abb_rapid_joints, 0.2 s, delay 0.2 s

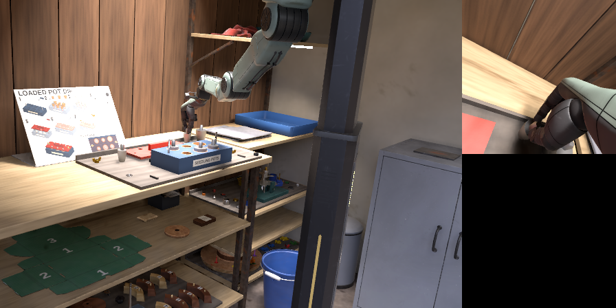R joints 51 50 41 10 -55 -17, 620 -582 83, 0 0 -100, 80 -60 0, 3, tips 20 40 149, 21 71 151, 8 52 89, -13 48 80. Torso joints 703. Base. Camera -223 1355 528, 29 -92 -25, -94 -32 8
MoveAbsJ [50.6,50.0,40.7,9.9,-54.9,-16.7], vmax, fine, tool0;
g_MoveTo 3.0;
Set_thumb [19.5,39.5,149.4];
Set_index [21.5,70.8,150.8];
Set_middle [8.2,52.4,89.4];
Set_ring [-13.3,48.3,79.6];
Set_torso [703.2];
Set_base [0.0,0.0,0.0];

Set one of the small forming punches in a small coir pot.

MoveAbsJ [50.5,49.4,45.1,9.4,-58.6,-15.8], vmax, fine, tool0;
g_MoveTo 0.0;
Set_thumb [20.5,54.5,144.4];
Set_index [23.5,59.8,145.8];
Set_middle [8.2,52.6,82.8];
Set_ring [-13.3,48.4,73.9];
Set_base [-0.1,0.0,0.0];
